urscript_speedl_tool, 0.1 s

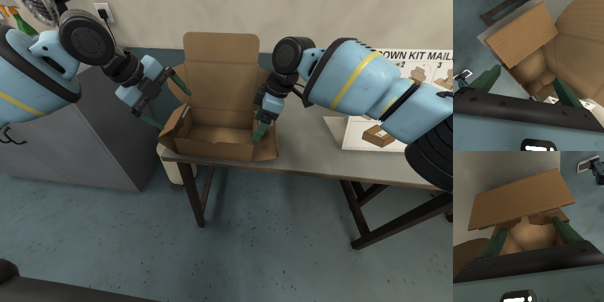R 97 326 412, -24 97 4, -18 0 -98, 95. L -145 253 397, 43 85 31, 62 -52 59, 108. Base. Head 8 47. Camera 1214, 0 73 69, 100 0 0

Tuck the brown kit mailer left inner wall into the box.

speedl(in_tool([0.000, 0.000, 0.000, 0.00, 0.00, 0.00]), a=5) # right
rq_move(35) # right
speedl(in_tool([0.140, -0.052, -0.053, -0.75, -0.37, 0.96]), a=5) # left
rq_move(4) # left
set_base([0.000, 0.000, 0.00])
set_head([0.00, 0.00])
